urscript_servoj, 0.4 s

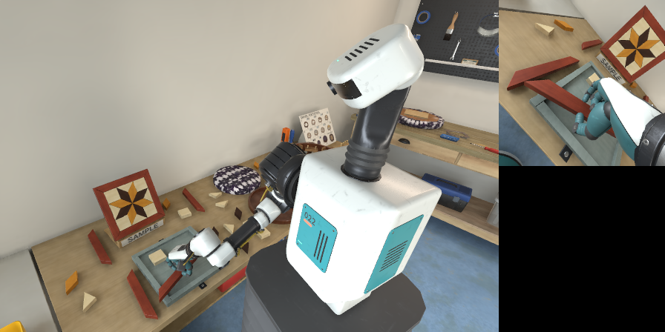R joints -39 30 113 -15 -62 85, 219 -428 59, 1 0 -100, 55 -83 0, 14, tips 17 27 106, 17 67 108, 7 45 63, -10 43 56, -22 42 51. Torso joints 448. Base. Camera 381 241 884, -47 -74 -48, -86 50 7
servoj([-0.6891, 0.5311, 1.9754, -0.2659, -1.0841, 1.4844])
rq_move(217)
set_thumb([0.017, 0.027, 0.106])
set_index([0.017, 0.067, 0.108])
set_middle([0.007, 0.045, 0.063])
set_ring([-0.010, 0.043, 0.056])
set_little([-0.022, 0.042, 0.051])
set_torso([0.448])
set_base([0.000, 0.000, 0.0000])

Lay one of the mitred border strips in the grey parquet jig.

servoj([-0.7453, 0.4494, 1.9969, -0.3446, -1.2223, 1.7036])
rq_move(255)
set_thumb([0.017, 0.031, 0.104])
set_index([0.018, 0.061, 0.105])
set_middle([0.007, 0.044, 0.064])
set_little([-0.021, 0.041, 0.051])
set_base([0.000, 0.000, 0.0001])
